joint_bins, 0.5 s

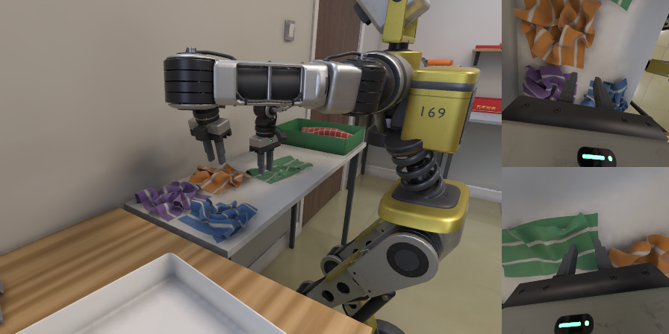R joints 82 14 -101 93 -99 80 -96, 406 -11 34, -1 -3 -100, 7 100 -3, 32. L joints 95 56 -102 106 -80 71 -40, 433 201 123, 1 -24 -97, -100 -3 0, 31. Torso joints 338. Base. Camera -150 805 413, 57 -75 -35, -79 -61 1

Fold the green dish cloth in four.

123 123 125 119 125 125 131 73 128 128 128 128 128 128 128 71 128 128 128 128
